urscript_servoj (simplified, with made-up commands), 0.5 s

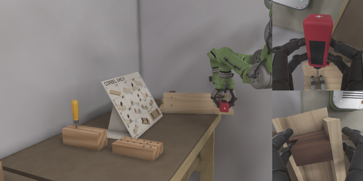R joints 28 -22 56 65 123 136 6, 364 -372 96, -17 -1 -99, -6 100 0, 101, tips 18 -58 147, 18 58 147, -18 59 146, -18 -59 147. L joints -53 -8 27 89 143 120 28, 314 -141 106, 5 -19 -98, 97 25 1, 34, tips 19 26 142, 18 -24 143, -18 -25 142, -18 26 143. Torso joints 822. Base. Camera 102 1188 420, 47 -87 -17, -88 -47 -4
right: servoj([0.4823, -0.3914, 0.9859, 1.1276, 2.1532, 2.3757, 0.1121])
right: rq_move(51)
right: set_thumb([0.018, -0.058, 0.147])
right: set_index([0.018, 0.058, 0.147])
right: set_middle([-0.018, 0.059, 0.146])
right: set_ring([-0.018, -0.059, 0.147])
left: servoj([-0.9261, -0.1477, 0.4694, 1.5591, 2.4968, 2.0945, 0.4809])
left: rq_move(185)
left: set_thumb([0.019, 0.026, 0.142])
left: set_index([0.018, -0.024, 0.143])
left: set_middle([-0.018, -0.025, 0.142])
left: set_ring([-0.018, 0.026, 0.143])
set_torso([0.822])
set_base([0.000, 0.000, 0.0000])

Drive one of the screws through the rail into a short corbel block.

right: servoj([0.4821, -0.3923, 0.9861, 1.1284, 2.1533, 2.3757, 0.1123])
right: set_thumb([0.018, -0.059, 0.147])
right: set_index([0.018, 0.059, 0.147])
right: set_ring([-0.018, -0.059, 0.146])
left: servoj([-0.9423, -0.0951, 0.4545, 1.5122, 2.5032, 2.0779, 0.5045])
left: rq_move(217)
left: set_thumb([0.018, -0.024, 0.114])
left: set_index([0.018, 0.036, 0.083])
left: set_middle([-0.019, 0.036, 0.095])
left: set_ring([-0.018, -0.037, 0.081])
set_base([0.000, 0.000, -0.0002])
